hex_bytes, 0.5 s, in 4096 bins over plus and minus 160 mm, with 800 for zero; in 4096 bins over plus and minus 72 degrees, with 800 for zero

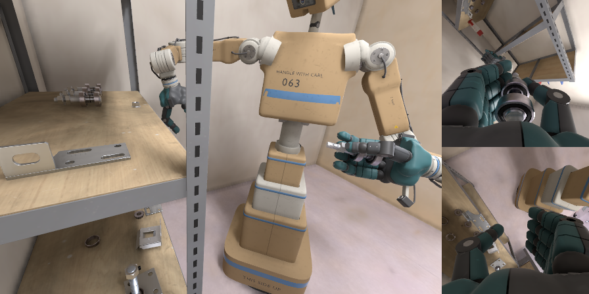R -137 273 815, 25 95 18, 97 -25 -2, 52, tips 0 -40 180, 43 38 183, 14 38 183, -14 38 183, -43 38 183. L 359 200 485, -98 -9 19, -11 -57 -81, 18, tips 0 26 178, 43 -18 184, 14 -18 184, -14 -18 184, -43 -18 184. Camera 648, 3 40 91, 100 -7 0

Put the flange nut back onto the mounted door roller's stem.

6788081FB7AD746A6DA9F800800800800800800800800800800800800800800800800800801800800800FB9800800800800800800800800800800800800800800800
